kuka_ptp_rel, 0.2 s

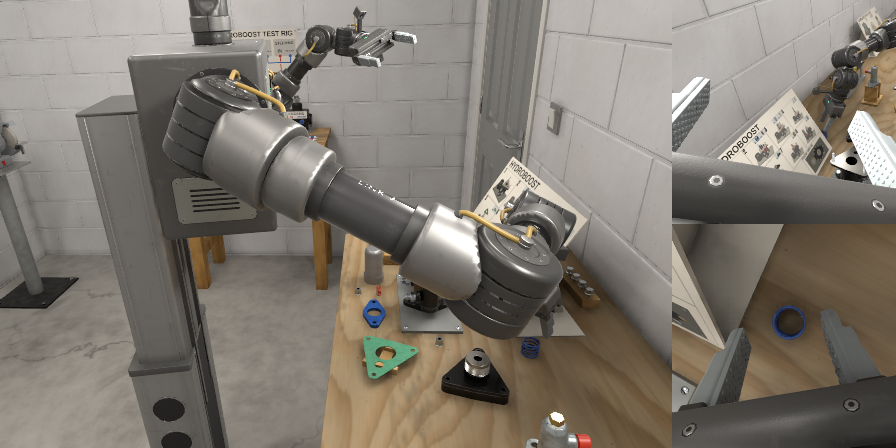R joints 63 30 -79 91 -61 -32 -75, 594 -154 77, 36 21 -91, 50 -87 0, 56. L joints 14 69 30 115 -56 41 -120, 444 378 539, 44 -90 -7, -84 -38 -40, 110. Torso joints 898. Base. Camera 155 -852 630, 9 91 -41, 99 -12 -3

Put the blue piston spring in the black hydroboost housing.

R: PTP_REL {A1 -1.82, A2 -0.41, A3 -0.79, A4 -2.49, A5 3.50, A6 -0.13, A7 -3.36}
L: PTP_REL {A1 0.06, A2 0.02, A3 -0.10, A4 -0.01, A5 0.05, A6 -0.02, A7 0.01}
